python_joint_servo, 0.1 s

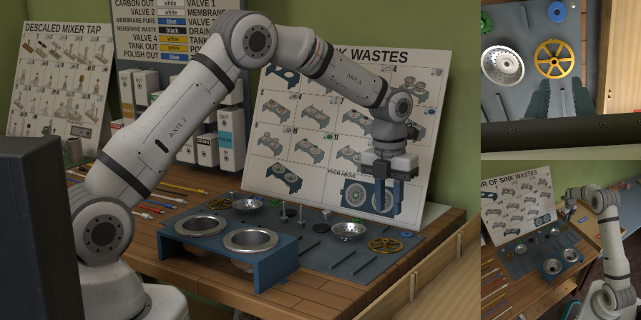R joints 45 43 79 0 58 -22, 507 -449 99, 1 0 -100, -40 -92 0, 28. Torso joints 512. Camera -828 -525 618, 92 27 -29, 27 -96 -5
arm.servo_j([0.789, 0.745, 1.387, 0.004, 1.005, -0.381])
arm.gripper.move(0.028)
torso.move(0.512)

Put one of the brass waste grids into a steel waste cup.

arm.servo_j([0.781, 0.778, 1.394, 0.004, 0.964, -0.373])
